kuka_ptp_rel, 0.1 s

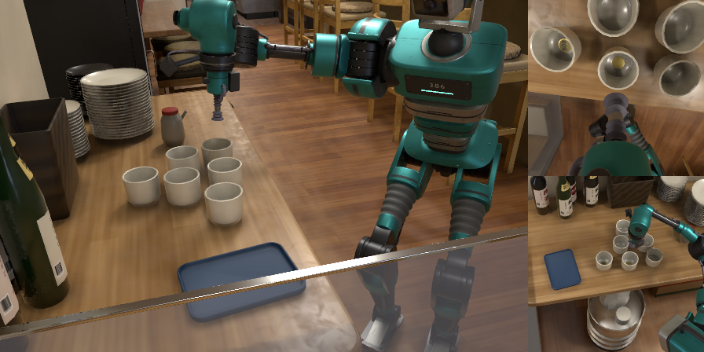R joints 138 61 -78 81 -92 109 -138, 496 -332 164, 8 -4 -100, -40 -92 0, 40. Torso joints 247. Camera 1163 194 480, -75 -47 -47, -52 85 -4

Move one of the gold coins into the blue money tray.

PTP_REL {A1 -0.78, A2 0.20, A3 2.17, A4 0.63, A5 -0.62, A6 0.90, A7 0.24}
SET_torso({t1 -10.0})
